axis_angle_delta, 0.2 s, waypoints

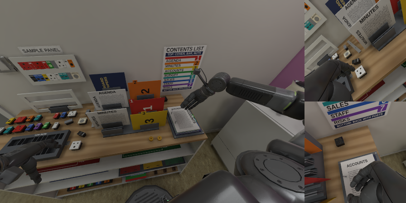R 388 -378 160, 6 69 -72, 60 -61 -53, 13, tips 15 33 124, 21 61 125, 4 61 125, -12 61 122, -27 63 109. L 359 268 144, 0 0 -100, -94 34 0, 96, tips 15 12 123, 21 -106 124, 4 -106 125, -13 -107 122, -28 -104 102. Base. Camera 75 -35 578, 67 -31 -67, -41 -91 1

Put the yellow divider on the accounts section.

right position: 0.6 3.4 1.3; rotation: -0.72 -0.40 0.57 12.2; thumb: 0.0 0.0 -0.1; index: 0.0 0.0 0.0; middle: 0.0 0.0 0.0; ring: 0.0 0.0 0.0; little: 0.0 0.0 0.0
left position: 0.0 0.0 0.0
base: 0.0 0.0 0.0
